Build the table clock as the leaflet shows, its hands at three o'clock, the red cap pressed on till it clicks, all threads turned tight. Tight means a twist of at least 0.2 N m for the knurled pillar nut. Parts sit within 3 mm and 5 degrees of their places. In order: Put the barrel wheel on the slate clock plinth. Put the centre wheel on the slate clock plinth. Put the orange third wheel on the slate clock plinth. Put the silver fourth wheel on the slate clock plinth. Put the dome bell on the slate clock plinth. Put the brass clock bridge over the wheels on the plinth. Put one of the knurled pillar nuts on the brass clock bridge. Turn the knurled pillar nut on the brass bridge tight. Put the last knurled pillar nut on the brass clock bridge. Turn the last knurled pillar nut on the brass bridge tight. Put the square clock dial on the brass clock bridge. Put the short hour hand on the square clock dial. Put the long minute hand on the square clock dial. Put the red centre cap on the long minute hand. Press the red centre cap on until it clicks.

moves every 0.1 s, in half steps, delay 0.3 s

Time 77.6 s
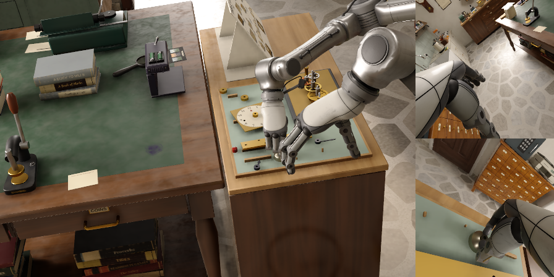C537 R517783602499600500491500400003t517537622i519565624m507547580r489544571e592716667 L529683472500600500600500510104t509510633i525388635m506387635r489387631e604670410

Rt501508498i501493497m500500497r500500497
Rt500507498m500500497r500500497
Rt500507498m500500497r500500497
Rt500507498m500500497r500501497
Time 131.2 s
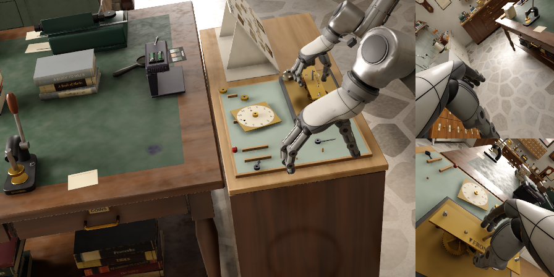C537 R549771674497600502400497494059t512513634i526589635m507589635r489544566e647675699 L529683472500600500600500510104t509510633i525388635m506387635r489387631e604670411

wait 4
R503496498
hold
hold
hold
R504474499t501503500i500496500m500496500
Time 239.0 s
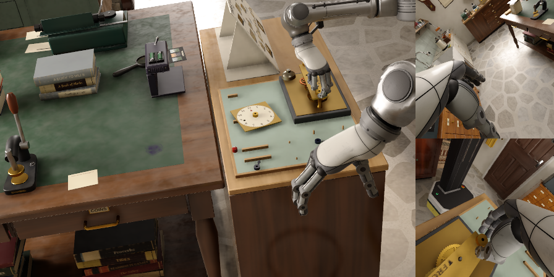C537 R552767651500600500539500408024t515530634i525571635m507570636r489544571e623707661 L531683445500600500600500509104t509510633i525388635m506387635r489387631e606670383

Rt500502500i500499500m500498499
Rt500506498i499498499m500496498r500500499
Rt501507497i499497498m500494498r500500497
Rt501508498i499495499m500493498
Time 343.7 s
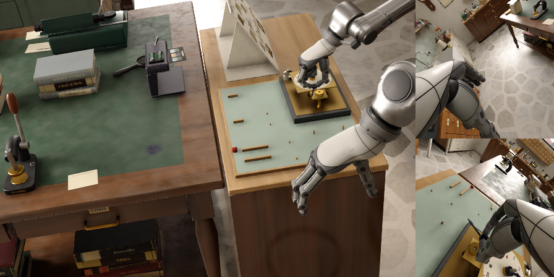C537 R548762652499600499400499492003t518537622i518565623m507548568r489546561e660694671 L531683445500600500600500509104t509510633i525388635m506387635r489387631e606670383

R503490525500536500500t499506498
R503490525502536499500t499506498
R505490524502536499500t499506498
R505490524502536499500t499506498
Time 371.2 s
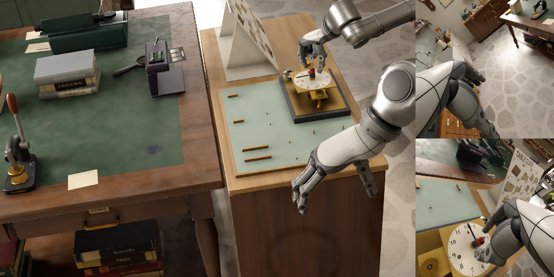C537 R549760674500600500429500570021t514524634i516578635m507547580r489544571e657706669 L531683445500600500600500509104t509510633i525388635m506387635r489387631e606670383

R503522498
R503516498
hold
hold
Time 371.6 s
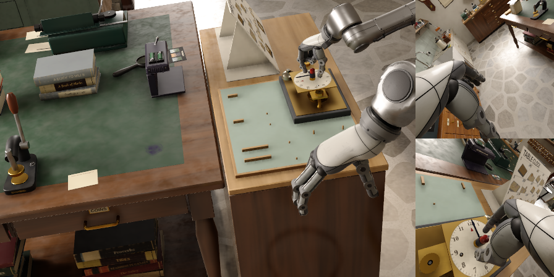C537 R549765674500600500427500568022t514524634i516578635m507547580r489544571e657709668 L531683445500600500600500509104t509510633i525388635m506387635r489387631e606670383

hold
R502498499500506500500
R502498499500512500500
R500498497500514500500
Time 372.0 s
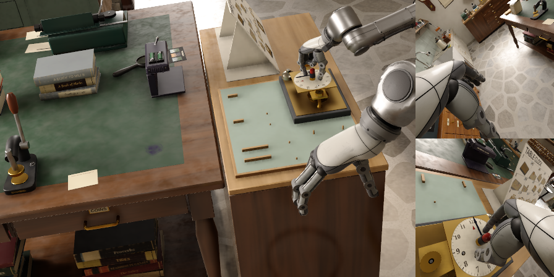C537 R550766674500600500427500568022t514524634i516578635m507547580r489544571e657710668 L531683445500600500600500509104t509510633i525388635m506387635r489387631e606670383

R502498499500514500500
R503498498500514500500
R503496498501514502500
R502496499501514502500
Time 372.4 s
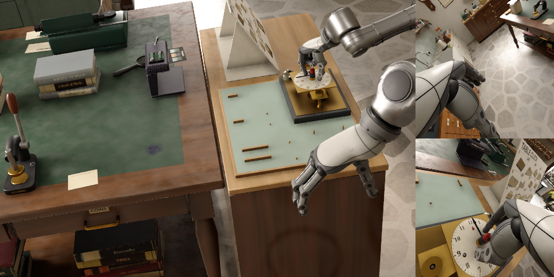C537 R549766674500600500434500575022t514524634i516578635m507547580r489544571e656712667 L531683445500600500600500509104t509510633i525388635m506387635r489387631e606670383

R502498499500514500500
R503500498500514500500
R502498496500514500500
hold
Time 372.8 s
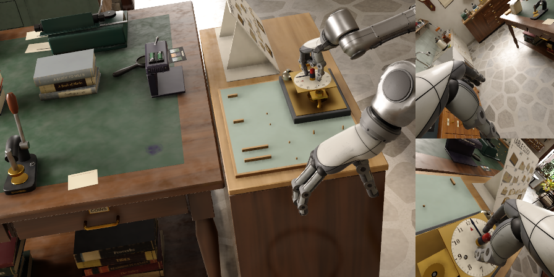C537 R549766674500600500442500582022t514524634i516578635m507547580r489544571e654715666 L531683445500600500600500509104t509510633i525388635m506387635r489387631e606670383

hold
R502496499502492499500
R502494499502486499500e505484506
R503490500500484500500
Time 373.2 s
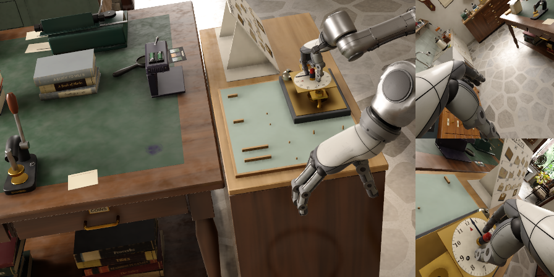C537 R549767674500600500448500585022t514524634i516578635m507547580r489544571e652716665 L531683445500600500600500509104t509510633i525388635m506387635r489387631e606670383

R503482498498486501500
R502462499498492501500
R503448498
R506438495
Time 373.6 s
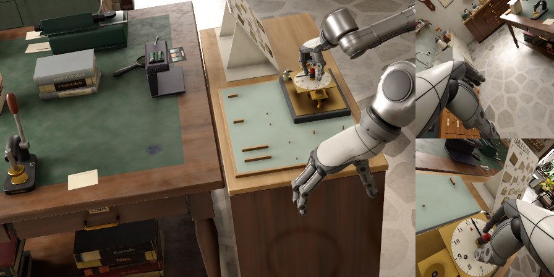C537 R549765674500600500439500579022t514524634i516578635m507547580r489544571e654712667 L531683445500600500600500509104t509510633i525388635m506387635r489387631e606670383

R510434493
R513430488e500458510
R516426485
R516434488502500499500
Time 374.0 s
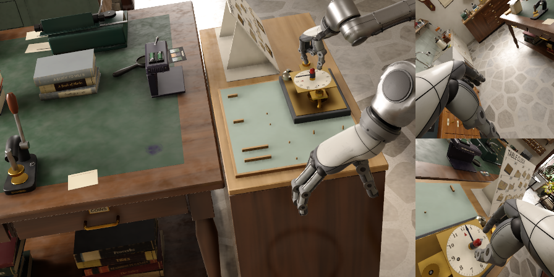C537 R550752673500600500438500578022t514524634i516578635m507547580r489544571e655706669 L531683445500600500600500509104t509510633i525388635m506387635r489387631e606670383

R513450490
R507470492
hold
hold
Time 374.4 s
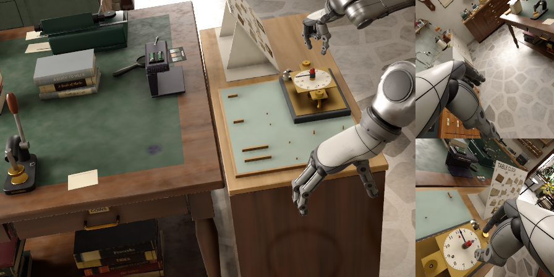C537 R553739671500600500438500578022t514524634i516578635m507547580r489544571e657698670 L531683445500600500600500509104t509510633i525388635m506387635r489387631e606670383

hold
hold
hold
hold
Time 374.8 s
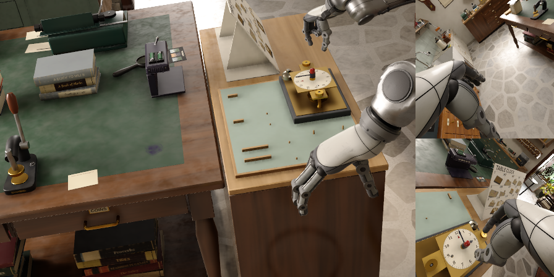C537 R553738670500600500438500578022t514524634i516578635m507547580r489544571e657698671 L531683445500600500600500509104t509510633i525388635m506387635r489387631e606670383

hold
hold
hold
hold
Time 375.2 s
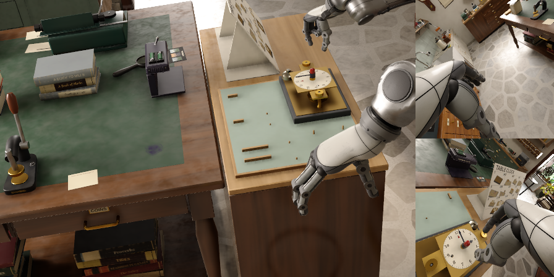C537 R553738670500600500438500578022t514524634i516578635m507547580r489544571e657698671 L531683445500600500600500509104t509510633i525388635m506387635r489387631e606670383

hold
hold
hold
hold
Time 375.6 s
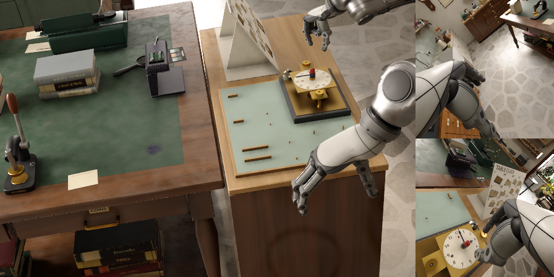C537 R553738670500600500438500578022t514524634i516578635m507547580r489544571e657698671 L531683445500600500600500509104t509510633i525388635m506387635r489387631e606670383

done
